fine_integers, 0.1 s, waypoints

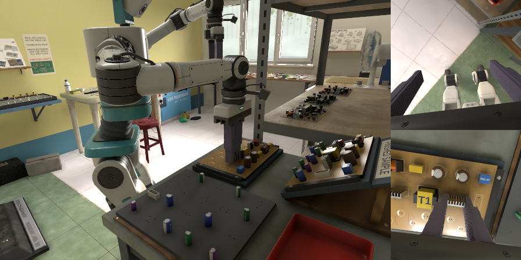R 374 -423 900, 0 0 -100, -75 -66 0, 29. L 437 41 1120, 0 0 -100, 0 -100 0, 128. Base. Camera 171 -1041 1217, 14 93 -34, 99 -16 -4
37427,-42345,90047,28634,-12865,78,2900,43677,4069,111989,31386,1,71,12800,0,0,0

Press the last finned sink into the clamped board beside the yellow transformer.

37414,-42362,88171,28642,-12866,-53,0,43827,3991,111905,31409,4,31,12800,4,3,6
